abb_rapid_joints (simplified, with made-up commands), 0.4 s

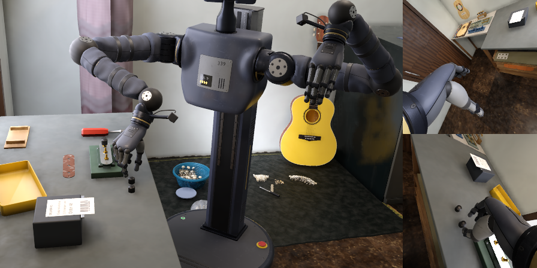R joints 95 27 -109 111 50 -77 101, 530 -65 44, 0 0 -100, 99 -13 0, 19, tips 15 23 124, 15 71 126, 6 44 74, -10 40 66, -22 39 60. L joints 18 92 30 117 97 -99 29, 374 410 346, 0 0 -100, -100 0 0, 96, tips 15 12 123, 21 -106 124, 4 -106 125, -13 -107 122, -28 -104 102. Torso joints 587. Camera 1607 669 740, -83 -39 -40, -45 89 6
T_ROB_R: MoveAbsJ [95.3,27.4,-108.6,111.5,50.4,-77.0,101.0], v10, fine, tool0;
T_ROB_R: g_MoveTo 19.1;
T_ROB_R: Set_thumb [14.6,23.2,124.3];
T_ROB_R: Set_index [15.3,70.8,125.7];
T_ROB_R: Set_middle [6.1,43.7,74.1];
T_ROB_R: Set_ring [-10.4,39.8,66.4];
T_ROB_R: Set_little [-21.6,38.9,59.6];
T_ROB_L: MoveAbsJ [18.3,91.8,30.2,117.4,96.9,-99.4,28.7], v10, fine, tool0;
T_ROB_L: g_MoveTo 96.0;
T_ROB_L: Set_thumb [15.0,12.0,123.1];
T_ROB_L: Set_index [21.1,-105.7,124.2];
T_ROB_L: Set_middle [4.0,-106.2,125.3];
T_ROB_L: Set_ring [-12.6,-106.9,121.5];
T_ROB_L: Set_little [-28.2,-104.4,102.2];
Set_torso [586.7];

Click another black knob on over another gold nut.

T_ROB_R: MoveAbsJ [93.6,27.1,-109.3,111.0,48.4,-76.5,101.8], v40, fine, tool0;
T_ROB_R: g_MoveTo 19.4;
T_ROB_R: Set_thumb [14.4,23.3,124.3];
T_ROB_R: Set_index [15.2,70.7,125.7];
T_ROB_R: Set_middle [6.0,43.8,74.3];
T_ROB_R: Set_little [-21.4,38.9,58.9];
